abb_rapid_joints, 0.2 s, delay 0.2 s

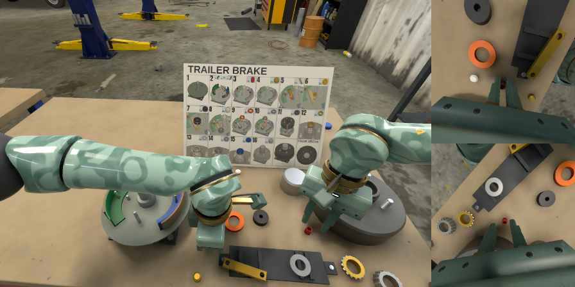R joints 112 72 -114 133 -114 90 -102, 345 -276 874, -13 12 -98, 72 69 -1, 29. L joints 98 3 -103 104 -125 93 -32, 371 -53 839, 1 -1 -100, -96 29 -1, 12. Torso joints 257. Base. Head -12 42. Camera 183 -18 1298, 73 -15 -67, -21 -98 0
T_ROB_R: MoveAbsJ [111.7,72.4,-114.0,133.1,-113.8,90.2,-102.1], vmax, fine, tool0;
T_ROB_R: g_MoveTo 28.9;
T_ROB_L: MoveAbsJ [97.8,3.1,-102.9,104.4,-124.9,93.0,-32.2], vmax, fine, tool0;
T_ROB_L: g_MoveTo 12.4;
Set_torso [256.6];
Set_base [0.0,0.0,0.0];
Set_head [-11.9,42.1];

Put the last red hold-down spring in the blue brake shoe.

T_ROB_R: MoveAbsJ [111.7,72.4,-114.0,133.1,-113.8,90.2,-102.0], vmax, fine, tool0;
T_ROB_L: MoveAbsJ [100.4,4.9,-101.1,108.1,-123.2,94.8,-31.7], vmax, fine, tool0;
T_ROB_L: g_MoveTo 8.9;
Set_base [0.0,-0.1,0.0];
Set_head [-11.8,42.1];
